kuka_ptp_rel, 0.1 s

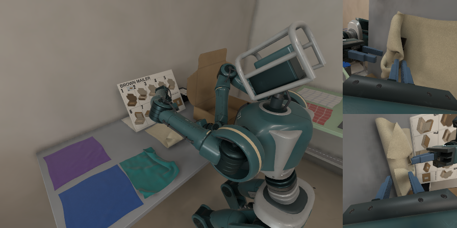R joints 115 -13 -112 122 -124 97 50, 366 62 58, 85 -1 -53, 53 0 85, 44. L joints 101 10 -111 56 -46 107 -46, 463 78 60, -59 0 -81, 81 0 -59, 8. Torso joints 267. Base. Camera -134 629 624, 65 -56 -52, -66 -75 -2

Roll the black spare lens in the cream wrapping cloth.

R: PTP_REL {A1 -0.15, A2 0.04, A3 -0.35, A4 -0.14, A5 -0.30, A6 -0.22, A7 0.01}
L: GRIP(7.1)
